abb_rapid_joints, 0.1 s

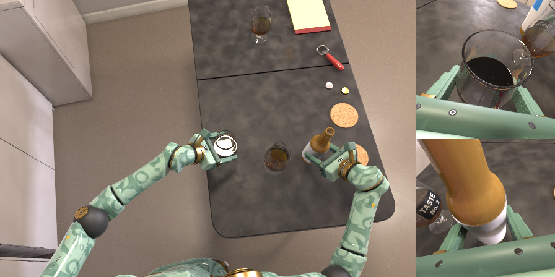R joints -12 51 44 84 -108 84 -82, 409 -596 75, 76 33 -56, 41 -91 1, 59. L joints 70 -19 -76 52 -121 43 -27, 488 -312 74, 19 -81 -56, -97 -23 -1, 81. Torso joints 368. Camera 125 -209 1088, 37 -4 -93, -21 -98 -4
T_ROB_R: MoveAbsJ [-12.3,51.4,43.8,84.5,-107.7,83.8,-82.4], vmax, fine, tool0;
T_ROB_R: g_MoveTo 58.9;
T_ROB_L: MoveAbsJ [69.6,-19.2,-75.9,51.7,-121.4,42.5,-27.0], vmax, fine, tool0;
T_ROB_L: g_MoveTo 80.9;
Set_torso [368.3];

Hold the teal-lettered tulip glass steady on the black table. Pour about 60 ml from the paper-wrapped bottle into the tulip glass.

T_ROB_R: MoveAbsJ [-12.3,51.4,43.7,84.4,-107.7,83.7,-82.4], vmax, fine, tool0;
T_ROB_R: g_MoveTo 48.8;
T_ROB_L: MoveAbsJ [69.5,-19.3,-75.9,51.5,-121.4,42.5,-27.1], vmax, fine, tool0;
T_ROB_L: g_MoveTo 77.0;
